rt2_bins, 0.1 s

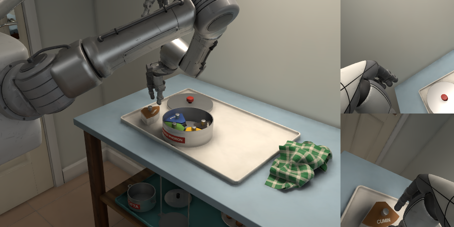R 576 -108 97, 0 0 -100, 39 92 0, 17, tips 15 27 134, 17 74 136, 7 47 80, -11 43 71. L 668 -36 344, 0 0 -100, -100 0 0, 104, tips 9 10 133, 25 -112 135, 6 -113 135, -11 -113 131. Base. Camera -308 -891 669, 68 55 -47, 63 -78 1

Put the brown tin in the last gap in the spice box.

0 128 134 127 128 128 125 212 128 128 128 128 128 128 128 128 128 128 128 128 128 128 128 128 128 128 0 128 128 128 128 128 128 128 128 128 128 128 128 128 128 128
